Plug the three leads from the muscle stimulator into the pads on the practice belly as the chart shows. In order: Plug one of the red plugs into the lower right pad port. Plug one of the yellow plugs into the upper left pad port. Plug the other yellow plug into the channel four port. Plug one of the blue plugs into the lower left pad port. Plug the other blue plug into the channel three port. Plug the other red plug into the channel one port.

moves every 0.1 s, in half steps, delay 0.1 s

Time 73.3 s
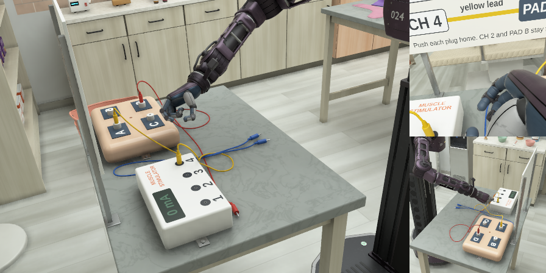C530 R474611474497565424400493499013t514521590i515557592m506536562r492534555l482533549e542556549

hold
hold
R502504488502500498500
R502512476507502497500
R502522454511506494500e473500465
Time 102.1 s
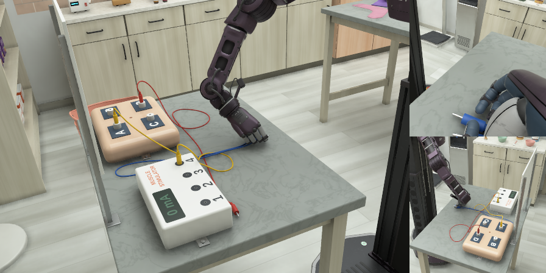C530 R529641497546587520541499409004t517527588i515552592m506537562r492533555l482533550e532552527

Rt497500503i501495500
Rt497500503i501495500
Rt497501503i500499500
Ri500500499
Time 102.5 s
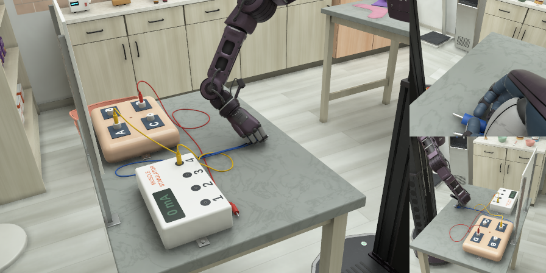C530 R529641497546587519541498409000t518530588i516547593m506537562r492533555l482533550e532552527

Rt497502502
hold
Rt497500503
hold
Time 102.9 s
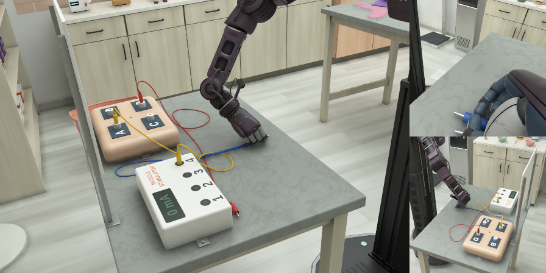C530 R530641497546587519541498409000t518533587i515550593m506537562r492533555l482533550e532552527

Rt497495503
Rt497500501i501492495m500500499r500501499l500500499
Rt498505499i503487492m500500497r500500497l500500498
Rt499509497i504484490
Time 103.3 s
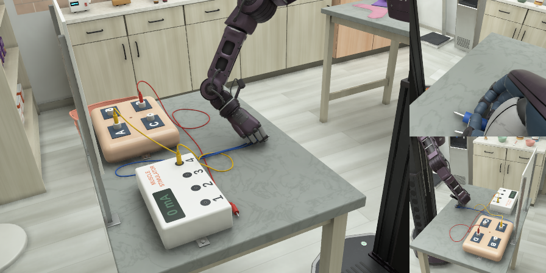C530 R530641497546587519541498409000t518534587i515549592m506537562r492534555l482533550e532552527

Rm500500497l501500498
R499504504t499507498i503486491m500500497r500500498l501500498
R501500504r500500498
R499490504m500500497r500500498l500500498
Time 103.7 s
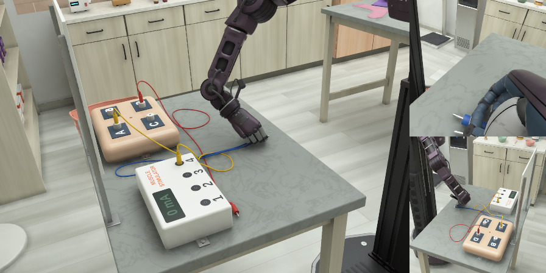C530 R530641497546587519542498409000t518537586i516546591m506537558r492533552l483533547e532552527

R499480504i503488492r500500498l500500498
R497464506t499507497i502490495m500500498r500500498
R498452512t499508496i502490495m500500498r499501498l500501498
R495450515t499509496i502489494m500501498
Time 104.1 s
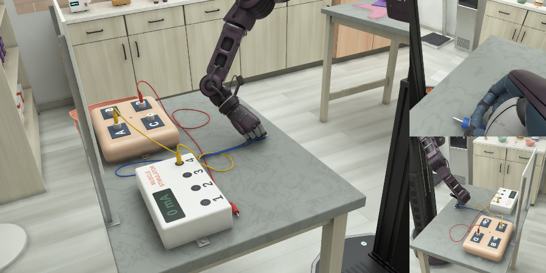C530 R529636498546587519541498409000t517536588i516543590m506537555r492533549l482533545e531547531

R496460513t500511494i503488492
R496474510t500512493i503488491r500501499l500501499
Rt500513493i503487491
Rt500512493i503488491m500500499r500501499l500501499
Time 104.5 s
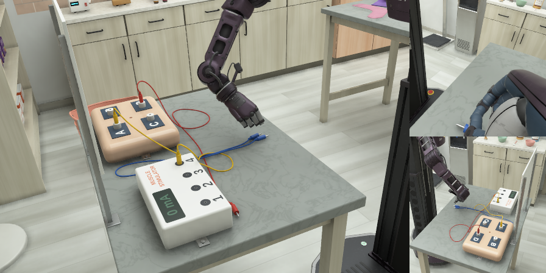C530 R528629501546587519541498409000t517536589i516542591m506538553r492535548l482535544e531543535

Rt500506496i502493495m500500498r500501498l500501498
R500500498t499503497i501495496l500500499
R494504497t498497500i500502499m500500502r500500501l501499502
R489510494t498488501i499512501m499499507r500498506l501498505
R483518491t498484503i498516501m499499510l501498506
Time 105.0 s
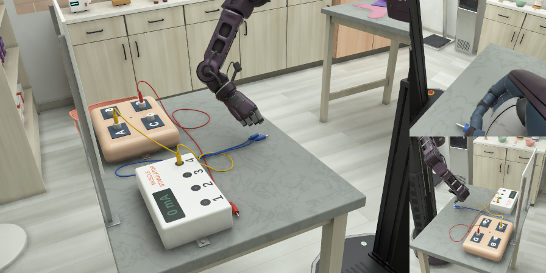C530 R527630500546587519541498409000t516534588i516544591m506538553r492535547l482535543e531544533

R483520491l500499503
R487518494t500494500i499506500m500500504r500500502
R490512496r500500502l500500501
R496506497
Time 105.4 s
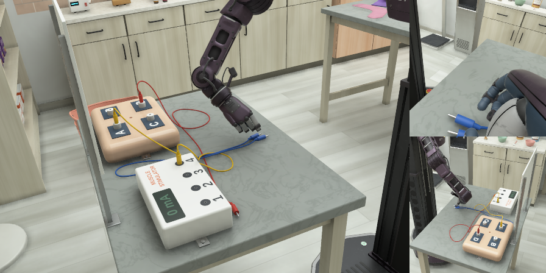C530 R524634499546586519541498409015t514520591i514559592m505537562r492534553l482533548e531548528

Rt500501500i500499500r500500502
Rl500500501
Rl500500501
Rt500501500r500500501
Rl500500501
R504502499
